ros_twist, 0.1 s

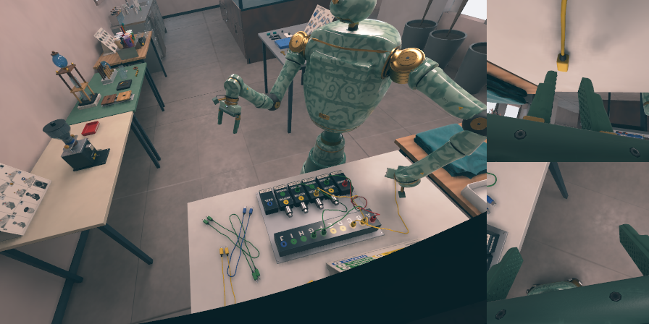R 542 -310 308, 42 0 -91, 0 -100 0, 110. L 85 399 44, -64 -22 -73, 33 -95 0, 26. Base. Camera 1033 443 985, -40 -55 -73, -71 69 -13

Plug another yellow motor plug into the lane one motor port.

right_twist: {linear: {x: 0.000, y: 0.000, z: 0.000}, angular: {x: 0.00, y: 0.00, z: 0.00}}
right_gripper: {position: 0.110}
left_twist: {linear: {x: -0.062, y: 0.010, z: -0.069}, angular: {x: 0.08, y: -0.03, z: 0.49}}
left_gripper: {position: 0.026}
cmd_vel: {linear: {x: 0.000, y: 0.000}, angular: {z: 0.00}}
